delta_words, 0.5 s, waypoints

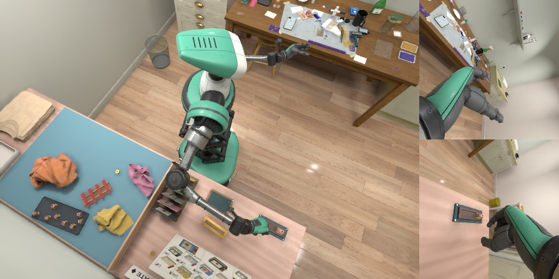R 238 1236 54, 22 89 -39, 87 0 49, 16, tips 15 25 125, 16 69 126, 7 43 74, -10 40 66, -21 38 59. L 579 1063 1060, 95 -18 -24, -29 -27 -92, 96, tips 15 12 123, 21 -106 124, 4 -106 125, -13 -107 122, -28 -104 102. Base. Camera 1390, -1 91 41, 100 1 0

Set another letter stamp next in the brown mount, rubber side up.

R left 3 up 1 tipaway 0t500500500i500500500m500500500l500500500 L left 4 up 2 tipaway 0 B386480394
